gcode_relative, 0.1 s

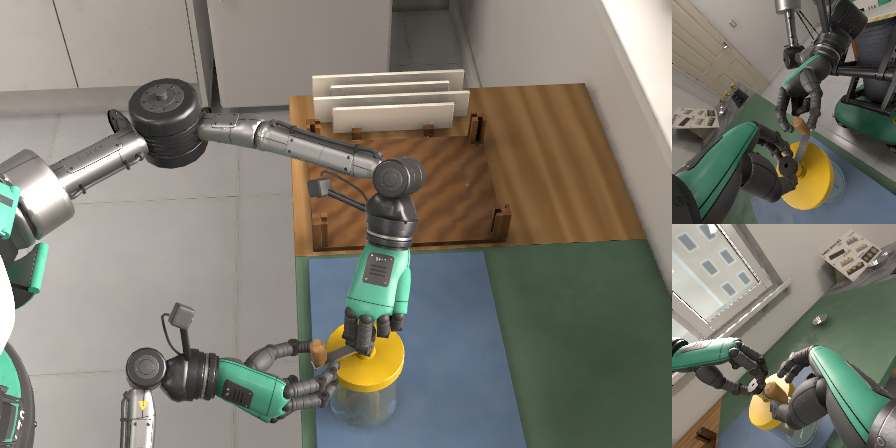R 484 120 177, 77 57 -29, 59 -81 -2, 34, tips 15 23 124, 24 71 125, 6 72 125, -10 40 66, -21 39 60. L 551 155 183, 2 -2 -100, 36 93 -1, 21, tips 16 -27 125, 25 -63 126, 6 -63 125, -11 -43 56, -22 -41 51. Base. Camera 469 -512 1146, 4 67 -74, 100 -7 -1

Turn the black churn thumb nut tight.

T1 G91 G1 X0.0 Y0.0 Z0.0 A0.0 B0.0 C0.0 S33.1
T2 G91 G1 X-0.1 Y0.2 Z-0.5 A-0.1 B0.0 C-9.7 S6.5
